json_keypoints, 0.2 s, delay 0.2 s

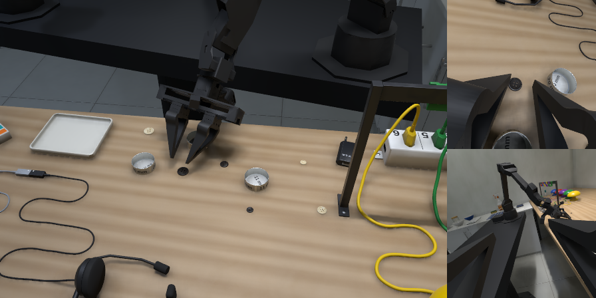R 325 -196 228, -17 99 -4, 99 17 -2, 66. L 490 218 29, 73 -11 -68, -13 -99 2, 28. Camera 933 457 510, -68 -25 -69, -33 94 -2
{"right": {"points": [344.7, -314.7, 232.9, 282.3, -203.7, 228.8, 367.1, -189.3, 227.4]}, "left": {"points": [402.6, 230.3, 110.1, 487.0, 193.7, 29.4, 493.1, 241.3, 28.5]}}

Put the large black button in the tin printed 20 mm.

{"left": {"points": [413.0, 230.9, 97.1, 494.4, 196.1, 12.6, 500.6, 243.7, 12.7]}}
